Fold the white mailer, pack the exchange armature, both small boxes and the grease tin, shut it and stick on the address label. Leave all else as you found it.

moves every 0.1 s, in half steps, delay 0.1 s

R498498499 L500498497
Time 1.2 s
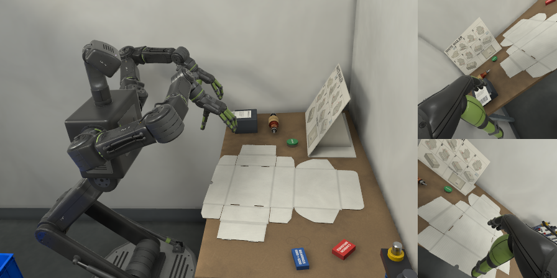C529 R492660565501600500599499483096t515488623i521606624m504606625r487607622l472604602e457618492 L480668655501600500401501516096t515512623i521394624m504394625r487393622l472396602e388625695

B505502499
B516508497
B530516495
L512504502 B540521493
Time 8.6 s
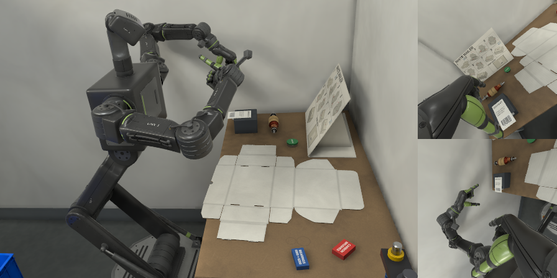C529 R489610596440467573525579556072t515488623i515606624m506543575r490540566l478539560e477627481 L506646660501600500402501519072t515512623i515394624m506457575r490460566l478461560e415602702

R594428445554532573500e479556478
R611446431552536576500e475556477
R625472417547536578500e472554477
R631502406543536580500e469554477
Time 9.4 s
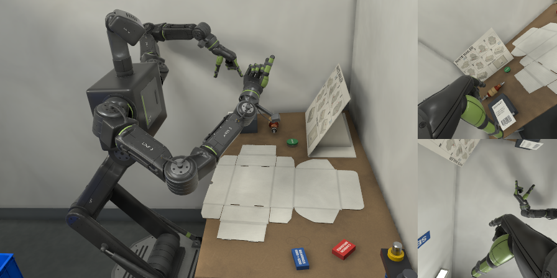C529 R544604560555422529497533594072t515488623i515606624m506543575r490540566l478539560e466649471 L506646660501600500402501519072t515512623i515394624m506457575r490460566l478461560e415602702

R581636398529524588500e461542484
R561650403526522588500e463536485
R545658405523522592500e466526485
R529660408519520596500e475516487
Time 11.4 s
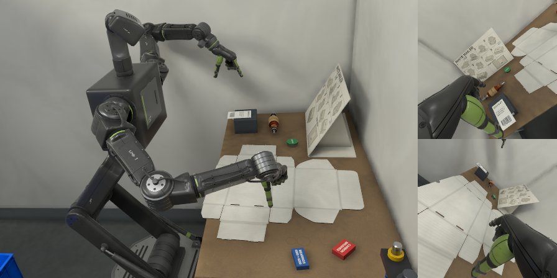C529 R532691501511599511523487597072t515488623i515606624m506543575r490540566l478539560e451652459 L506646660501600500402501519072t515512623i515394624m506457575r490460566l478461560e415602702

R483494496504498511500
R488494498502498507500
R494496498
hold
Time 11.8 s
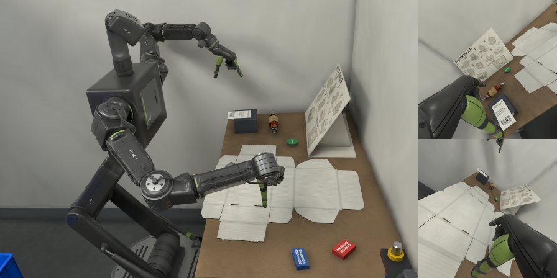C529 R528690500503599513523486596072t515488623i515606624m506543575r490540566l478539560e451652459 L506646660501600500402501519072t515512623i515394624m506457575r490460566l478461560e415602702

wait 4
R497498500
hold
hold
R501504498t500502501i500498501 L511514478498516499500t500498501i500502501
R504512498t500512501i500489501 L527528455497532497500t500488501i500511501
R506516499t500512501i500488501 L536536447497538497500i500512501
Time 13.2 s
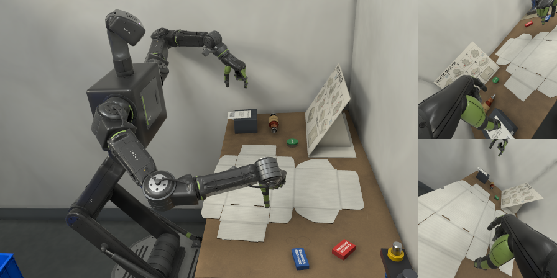C529 R530694500503599513523486596047t515503625i515587622m506543575r490540566l478539560e452653460 L515655647502600497413503549047t515497625i515413622m506457575r490460566l478461560e432611705

R506514499t500510485i500497493 L532532449497536497500t500490485i500503493
R504514501t501510484i500499499 L532534449497536497500t500490484i500501499
R504514498t500507493i500497499 L533534447497538497500t500493493i500502499l501500499
R504514498t500508503i501490497m500500497r500501498l501500498 L533532447495536496500t500492503i501510497m500500498r500499498l501500498
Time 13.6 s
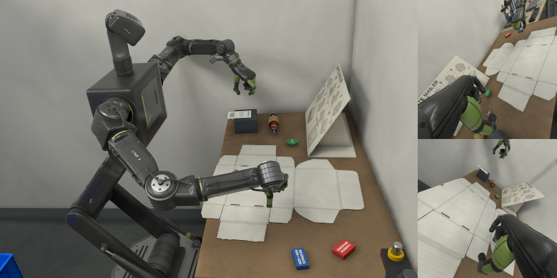C529 R531697500503599513523486596031t516514612i516578608m506543575r490540566l478539560e453654462 L523663635502600494430505572032t516486612i516422608m506457575r490460566l478461560e448624704

R503514500t500501498i500501500m500500499r500501500l501500500 L530532447495536496500t500499498i500500499m500499500r500499500l501500500
R503514500t500503497i500498500m500500499r500500499l501500499 L532534449497536497500t500497497i500503500m500500499r500500499l500500499
R504512498t500498495i499505502m500500501r500500501l500500501 L533534447497538497500t500502495i499495502m500500501r500500501l500500501
R504514498 L533534447497538497500
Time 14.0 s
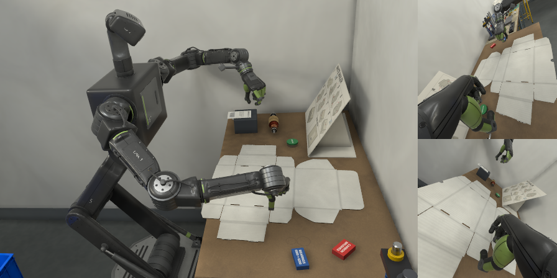C529 R532701500503599513523486596025t516519609i516574607m506543573r490541565l479539559e454656463 L530671624501600491453509588025t516481609i517426606m506456574r490459565l479461559e463638698

R503514500r500500501 L532534449497536497500r500500501
R503514500t500499499 L532534449498536496500
R504512498 L533534447498538496500e559530437
R504512498 L535534448497536497500
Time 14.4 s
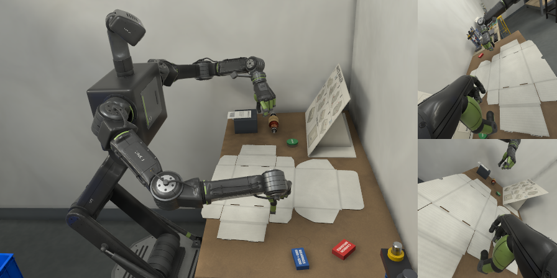C529 R534704500503599513523486596027t516517607i516576608m506543574r490540566l479539560e456657465 L538679613500599489480511597028t516483607i516424608m506457575r490460566l479461560e477648686

R506514499 L535534451497534497500
R504514501 L532542454497532497500
R503514500 L531552459497526497500
R503512500 L532564467498518496500
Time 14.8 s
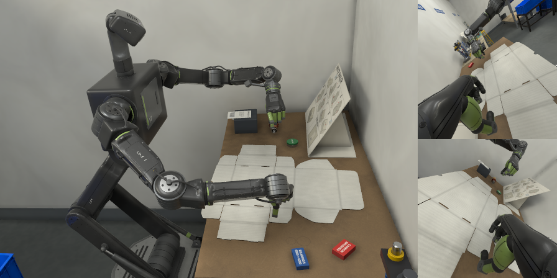C529 R535708500503599513523486596028t516517606i516576608m506543574r490540566l479539560e457658467 L546688602498599487506513599028t516483607i516424608m506457575r490460566l479461560e489654671

R504512501 L534576474500512497500
R504512501 L535588480
R504512501 L533586485
R501506498 L518554494
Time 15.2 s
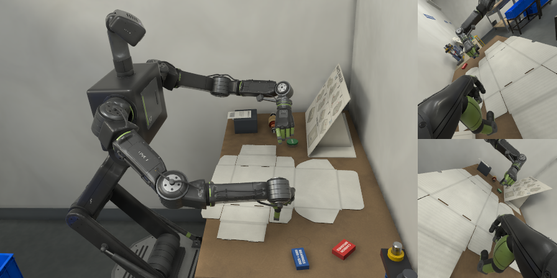C529 R536711500503599513523486596028t516517606i516576608m506543574r490540566l479539560e459659469 L554704595497599486516514598028t516483607i516424608m506457575r490460566l479461560e495659656

L504518498
hold
hold
R499498502 L497496503
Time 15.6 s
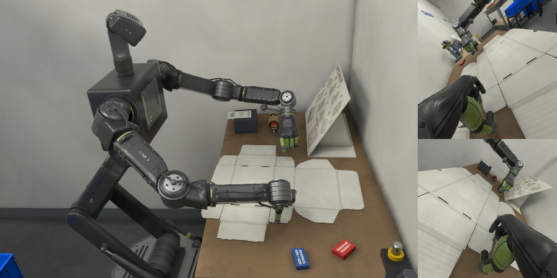C529 R537712500503599513523486596028t516517606i516576608m506543574r490540566l479539560e459659469 L557712594497599486516514598028t516483607i516424608m506457575r490460566l479461560e496660651

hold
R499512502 L498510499
R497534503501502498500 L495532496
R497546503 L495542496
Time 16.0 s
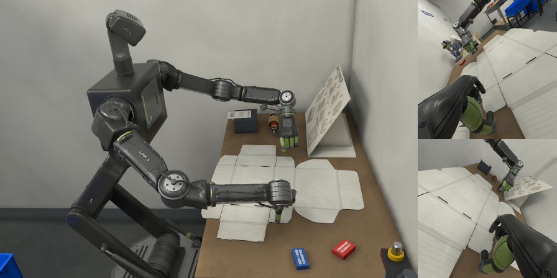C529 R537712500503599513523486596028t516517606i516576608m506543574r490540566l479539560e459659470 L557712595498599486516514598028t516483607i516424608m506457575r490460566l479461560e496661651

R497538500 L497536497
R499526502 L496526499
R499518502 L496518502
R496518502 L497510500
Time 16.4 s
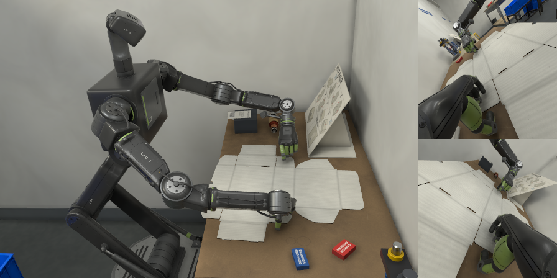C529 R537721500504599514524485596028t517517606i516576608m506543574r490540566l479539560e460662473 L556721594497599486516514598028t516483607i516424608m506457575r490460566l479461560e495664647

hold
hold
R496506502t500498501 L500502497t501501500
R494496501 L497496495
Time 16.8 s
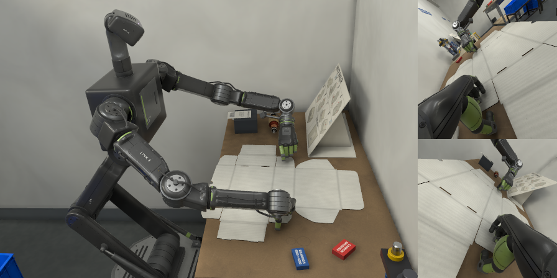C529 R537721500504599513524486596027t516518606i516576608m506543574r490540566l479539560e461662474 L556721594498599487516514598027t515482607i516424608m506457575r490460566l479461560e496663647

R496494505 L495494491t501501500
R498494512 L493496486
R499496517 L491496482
R499494520e506494502 L492494481e503496497
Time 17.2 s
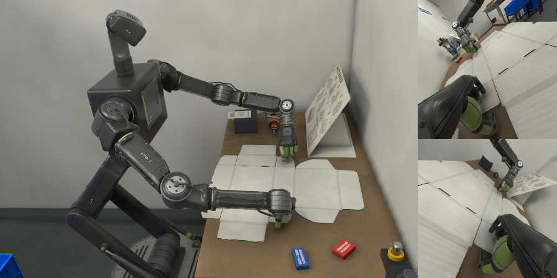C529 R537721501503599514524486596029t516516607i516576608m506543574r490540566l479539560e460663473 L556721592498599487516514598028t516483607i516424608m506457575r490460566l479461560e495664647

R500484513t500501500e504490498 L496484489
R500474513t500502499 L495472491
R500466513t500503498 L493466489t499497499
R500462516t499504498 L493464486
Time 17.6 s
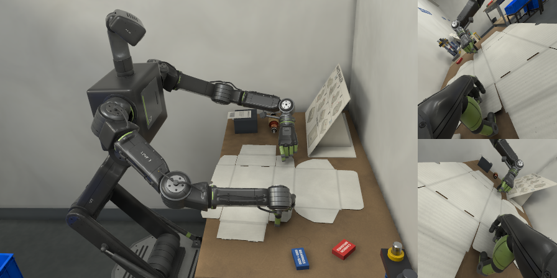C529 R537719503503599513524486596031t516514608i516576608m506543574r490540566l479539560e460661472 L555718590498599487516513598031t517486608i516424608m506457575r490460566l479461560e496663648

R502458523t500505498 L492460481t499496498
R503458528t499505497 L492458475t499495498
R505462532 L491462470
R505468538t499504498 L491468464t499496498
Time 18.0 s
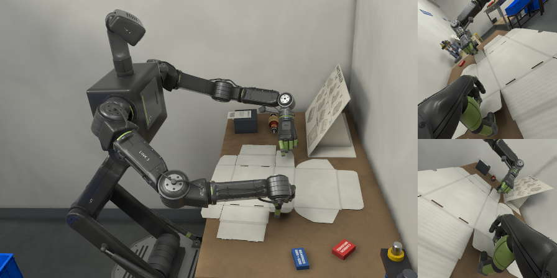C529 R538710505504599513524486596029t516516607i516576608m506543574r490540566l479539560e459659470 L555711588498599487516513598030t516485607i516424608m506457575r490460566l479461560e496661650

R507474545t500503498 L490472458
R509478549t500502499 L488478451
R509486552t500500499 L488484449
R511492553t500499500 L488492449
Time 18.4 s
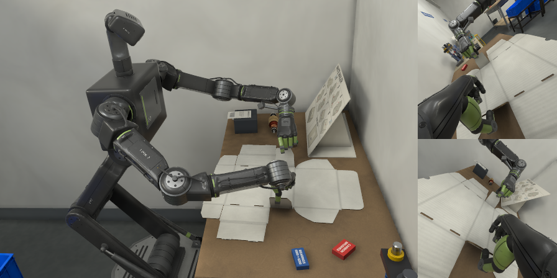C529 R539703513504599513524486596025t516520605i516576608m506543574r490540566l479539560e461658471 L553703580498599487516514598026t516481606i516424608m506457575r490460566l479461560e498659648

R511498553t500498501 L488500449t499501500
R508506550t500497501e518500520 L488508451
R505524541t499496501 L490524461t499503501
R504542527 L493542476
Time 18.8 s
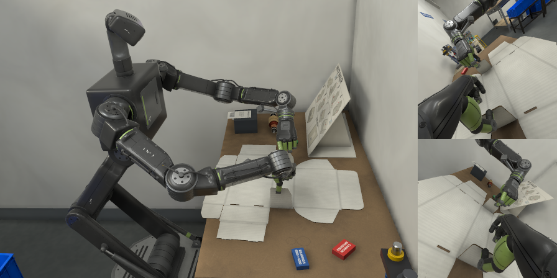C529 R542702524504599514524486596025t516520605i516576608m506543574r490540566l479539560e465657475 L551702569498599486516514598025t516480605i516424608m506457575r490460566l479461560e499660642

R501554511t500495501 L496552489t499504501
R499544504 L498544496
R496540502 L497540500t500502500e496508489
R494544498 L496544505
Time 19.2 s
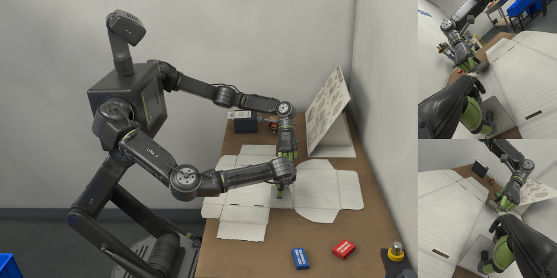C529 R543711528504599514524485596029t516516607i516576608m506544574r490540566l479539560e466661479 L550712565498599486516514598029t515483607i516423608m506456575r490460566l479461560e498663638

R495550493m500498499 L500550510t501501500m500501498
R498540490 L500548516m500504496
R499486494t500501500 L501490508t501500500
R493446486 L500446518
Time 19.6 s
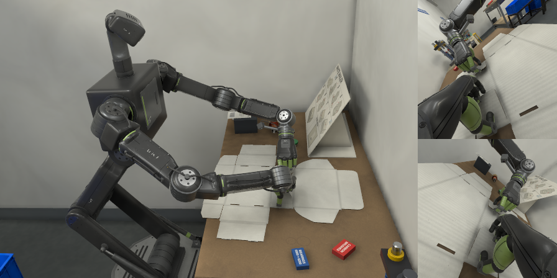C529 R543719527503599514524486596029t516516607i516577608m506543575r490540566l479539560e466664482 L550720565497599487516513598029t516484607i516423608m506456575r490460566l479461560e497665636

R490418468 L505418535
R485410452 L508408550
R484414440e487458456 L510414560t500499500m500499501
R478430438 L506428565
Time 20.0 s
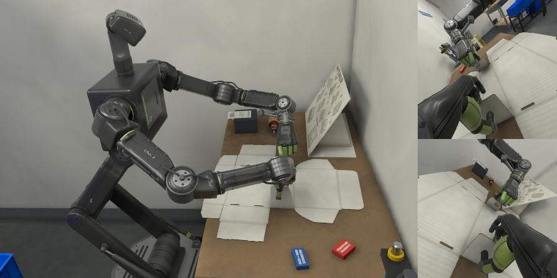C529 R541705521504599514524486596028t516517607i516577608m506543575r490540566l479539560e463659474 L552705572498599486516514598029t516484607i516423608m506457574r490460566l479461560e498660644

R451458447 L477458569
R420486462 L443486570e465504587
R401502476498500499500 L421502562498500499500e451510594
R398506489 L411508551500500497500
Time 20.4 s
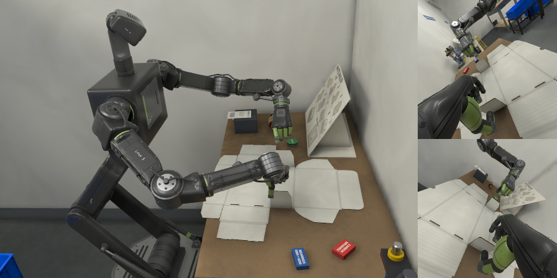C529 R531696509504599514524486596028t516517607i516577608m506543575r490540566l479539560e453655462 L547696587498599486516514598028t516483607i516423608m506456575r490460566l479461560e494658659

R398512499500500497500 L408512543500500497500
R400516506 L406516536500502497500
R400518511500500497500e415484464 L404518532498502496500
R402520513501498496500e417478468 L405520531498500496500
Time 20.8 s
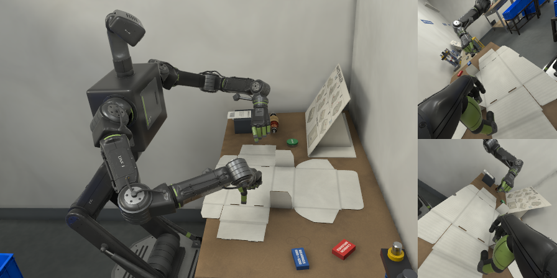C529 R509698508507599513524486596028t516517607i516577608m506543575r490540566l479539560e434656451 L528698597501599486516514598028t516483607i516423608m506456575r490460566l479461560e480659678

R407528512501498496500e425478475 L413528527
R419540511500500497500 L424540523498500499500
R438550509 L439550517
R455558507 L456558513
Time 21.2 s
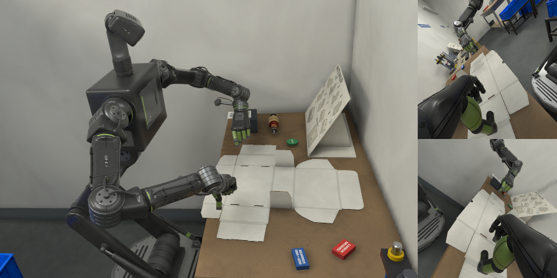C529 R490705510510599512523486596028t516517607i516577608m506543575r490540566l479539560e417651445 L509705602504599485517514598028t516483607i516423608m506456575r490460566l479461560e467656690

R472558503500500500500 L472558508501500498500
R485554503 L483554504
R493540502 L493540502
R497526500 L497526500
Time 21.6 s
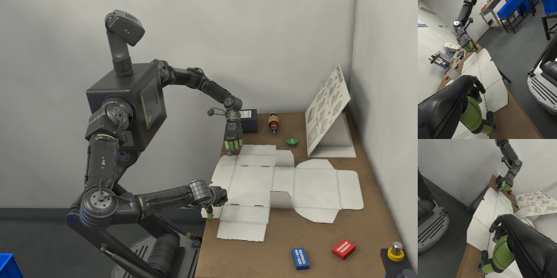C529 R483717511510599512523486596028t516517607i516577608m506543575r490540566l479539560e413653445 L502717604505599485517514598028t516483607i516423608m506456575r490460566l479461560e462658692

R498512499 L500512500
hold
hold
L497498500
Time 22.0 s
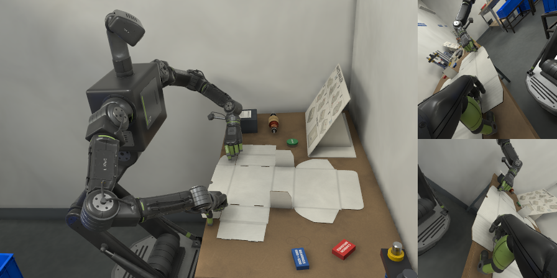C529 R483721511510599512523486596028t516517607i516577608m506543575r490540566l479539560e413655446 L502721604505599485517514598028t516483607i516423608m506456575r490460566l479461560e461659691

hold
R500502500 L499502502
R500504500 L500504500
R499504502 L500504500
hold
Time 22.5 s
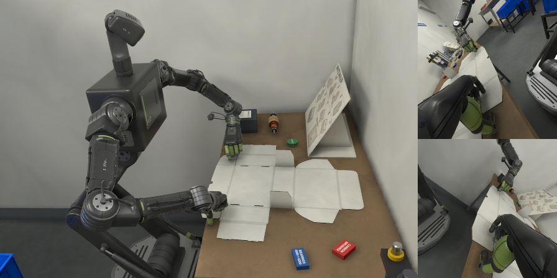C529 R483721511510599512523486596028t516517607i516577608m506543575r490540566l479539560e413655446 L502722604505599485517514598028t516483607i516423608m506456575r490460566l479461560e461660691

Lt500501500
hold
Rt500499500 Lt501501500
R502500501 L502500501499502502500
R503498503 L502498501
R504498508t501499500 L501498496
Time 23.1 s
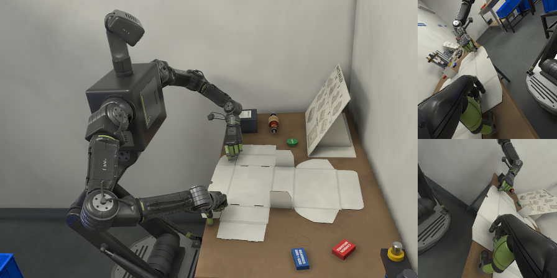C529 R483721511510599511523486596028t516517607i516577608m506543575r490540566l479539560e413655446 L502722604505599486517513598028t516482606i516423608m506456575r490460566l479461560e461660691

R503498513 L499498489t500502500
R503498518 L496498483
R503496518 L494496482
R501486514 L495488488
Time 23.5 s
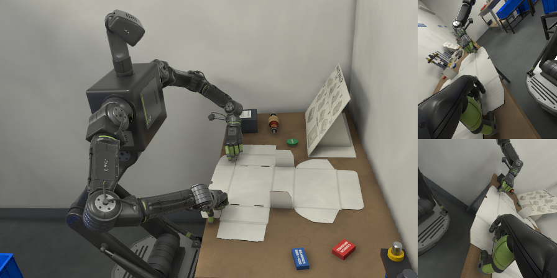C529 R483721513510599512523486596029t517516607i516577608m506543575r490540566l479539560e414656447 L502721602504599485517514597029t517484607i516423608m506456575r490460566l479461560e462661690

R500476510t499502499 L495476491t499498500
R501468511501498498500 L496466489t499497499
R500464516t498504498 L496464486t499496498e510486500
R502460520t498505498 L495462481t499495497
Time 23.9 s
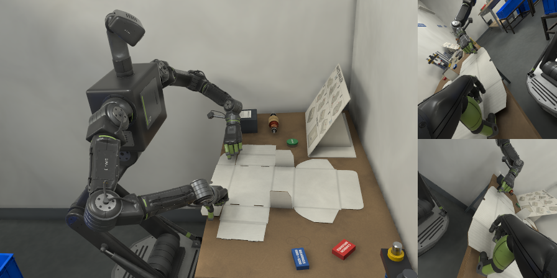C529 R484717514510599511523487596032t517513608i516577608m506543575r490540566l479539560e415655446 L501717601504599486517513598032t517487608i516423608m506456575r490460566l479461560e463660690

R502460525t498506497 L493460476t498494497
R506464531 L491462470t498493497
R506470536t498506497 L491468464
R509474543 L490474456t499495498
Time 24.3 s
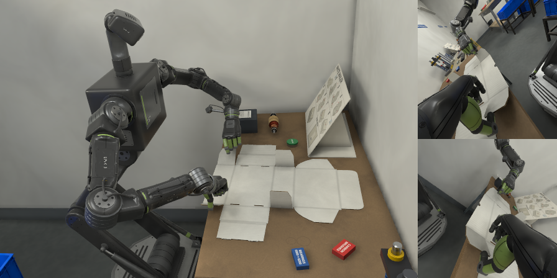C529 R484710517511599511523487596030t516515607i516577608m506543575r490540566l479539560e416653446 L501710599505599486517513598030t516485607i516423608m506456575r490460566l479461560e465657690

R510480547 L491480451
R512488551 L491488448
R513494550t500499500 L491494448t500501500
R512500549t500497501 L491500448
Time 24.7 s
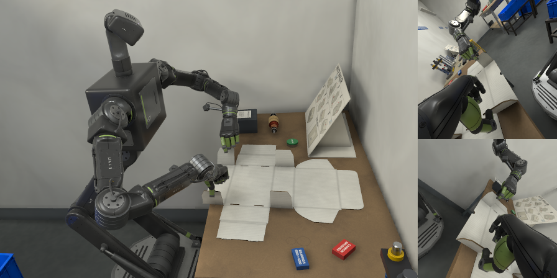C529 R486703526511599511522486596024t515521605i516577608m506543575r490540566l479539560e422656448 L499703590505599486517513598025t515479605i516423608m506456575r490460566l479461560e470660685

R512508549t500496501 L489508450t500503501
R510526539t501496501e528524520 L493526461t500504501
R505542525t501495501 L496542473
R503548513t501495501 L497548487t500504501
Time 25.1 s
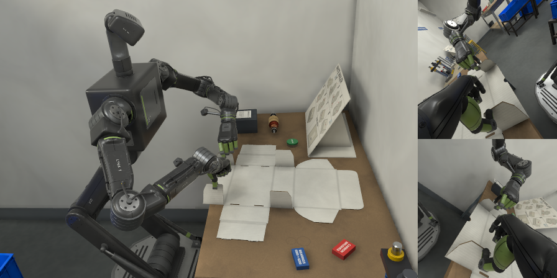C529 R488705537511599512522486597025t515520606i516577608m506543575r490540566l479539560e430661452 L497705579505599486517513598026t516480606i516423608m506456575r490460566l479461560e474666678

R499546504 L497544495
R496544502 L496542499
R494546498m500499499 L497546503500500500500
R495550493 L501550508t501501500m500504497
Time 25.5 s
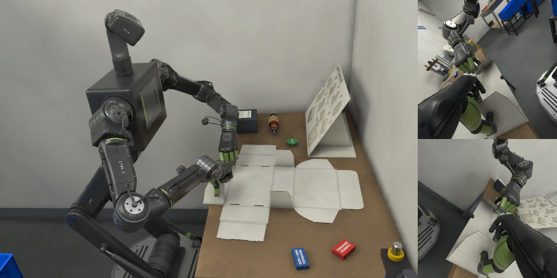C529 R489713540511599512522485596031t515516607i516577608m506546577r490540566l479539560e430665455 L496713576505599484518515597030t515484607i516423608m506453577r490460566l479461560e473670676

R496546486t502499500m501495495 L503542513m501505496
R499490492t501500500 L502486507t501500500
R494450485t500501500 L502450517m500499500
R491420467m500500501 L506422534m500499501
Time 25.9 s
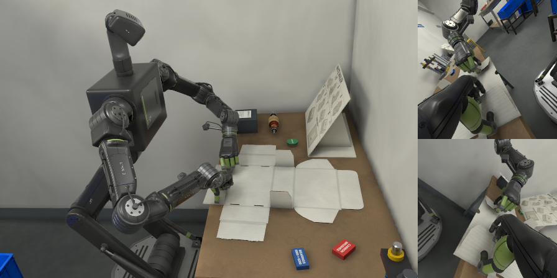C529 R489719538510599512522486597029t517516607i516577608m507543574r490540566l479539560e429667455 L497719577504599485518514597029t516484607i516423608m507457574r490460566l479461560e471671676

R488412451 L509412549
R486416442 L510416560
R486430435 L515430567
R497462422500500503500 L530462571
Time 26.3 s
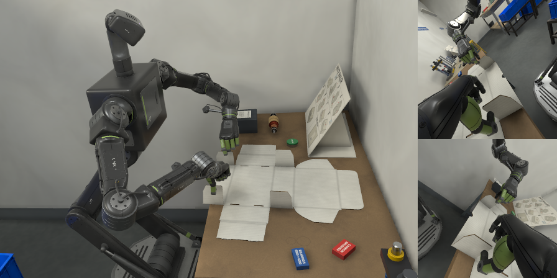C529 R487703530511599512522486596028t516517607i516577608m507543575r490540566l479539560e423656448 L498703585505599485517514597029t516484607i516423608m506456575r490460566l479461560e471660685

R511490411 L547490575500500503500
R522510407500500503500 L558510574502500504500
R527520411499500504500 L562520569502500504500
R533526416499500504500 L564526563502500504500
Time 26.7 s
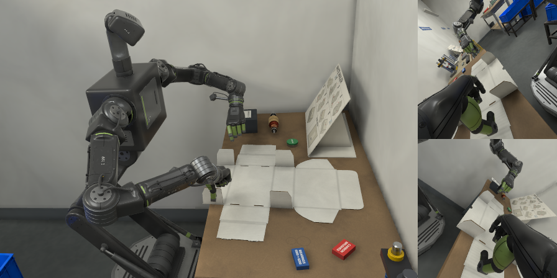C529 R489697510510599512523486596028t516517607i516577608m507543575r490540566l479539560e416648444 L508697603503599485517514597029t516484607i516423608m506456575r490460566l479461560e466653691

R538532422499500504500 L567532557502500504500
R541540428499500504500 L569540549503500503500e527514476
R542548433498500506500 L565548540505500504500
R536552447e537522515 L555552534
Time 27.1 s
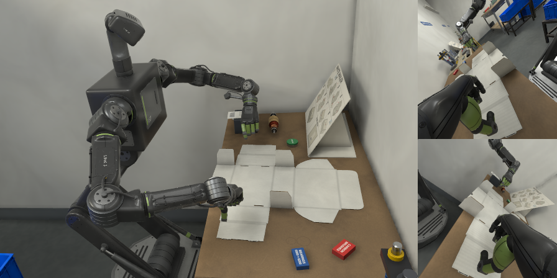C529 R497704493506599513523486596028t516517607i516577608m507543575r490540566l479539560e419651445 L522705616500599486517514598029t516484607i516423608m506456575r490460566l479461560e469655689

R529552459497500503500 L542552527504500501500
R517550473496500502500 L526550519
R510546485 L515546510503500500500
R502534491497500500500 L506534505
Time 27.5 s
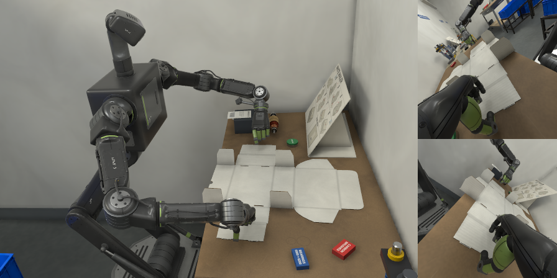C529 R503716483503599511523488597028t516517607i516577608m507543575r490540566l479539560e427656449 L532716622498599488517512598029t516484607i516423608m506456575r490460566l479461560e474660683

R500522497 L500522503
R497510500 L497510500501500498500
L497504500
R499502502
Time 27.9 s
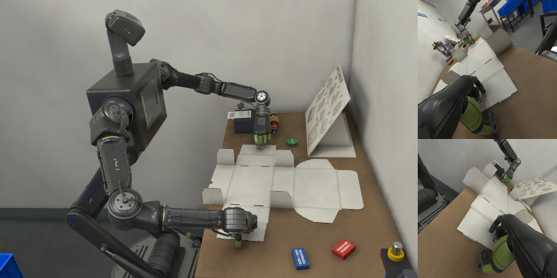C529 R504721482503599510523489597028t516517607i516577608m507543575r490540566l479539560e428659451 L533721623498599489517511598029t516483607i516423608m506456575r490460566l479461560e475662681

R499502502
hold
R499500502 L497500500
R499500504 L498498499t500499500
R500498510 L497498495
R500498516 L495498488
R502498520 L494498482
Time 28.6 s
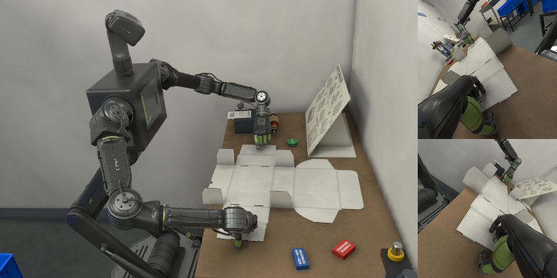C529 R504721483503599510523490597028t516517607i516577608m507543575r490540566l479539560e428659451 L533722622498599489517511598028t516483607i516423608m506456575r490460566l479461560e475662680

R502496520 L494496482t500501500
R501484514 L495484488
R500470510t500501499 L495470491
R501458511504500498500 L496456489494500501500
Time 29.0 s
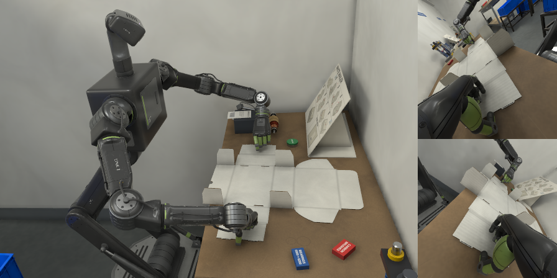C529 R505721486502600510523490597030t516515608i516577608m507543575r490540566l479539560e429659451 L532721620498599490517510598030t516485607i516423608m506456575r490460566l479461560e475662680

R502452517507500498500t499503498 L494450485492500501500t499497499
R504452524507500498500 L492452478t499496498
R506456531t499504498 L491458470
R507462539t499504498 L491462464
